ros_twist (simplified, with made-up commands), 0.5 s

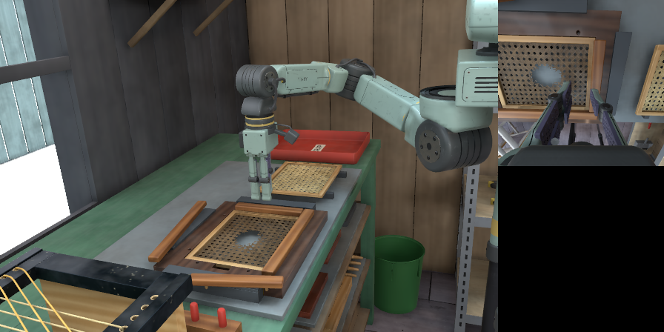R 613 84 109, 0 0 -100, 2 -100 0, 32. Base. Camera 234 996 505, 39 -86 -32, -92 -39 -8

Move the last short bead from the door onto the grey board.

twist: {linear: {x: 0.010, y: -0.058, z: 0.003}, angular: {x: 0.01, y: 0.00, z: -0.04}}
gripper: {position: 0.032}
cmd_vel: {linear: {x: 0.000, y: 0.000}, angular: {z: 0.000}}
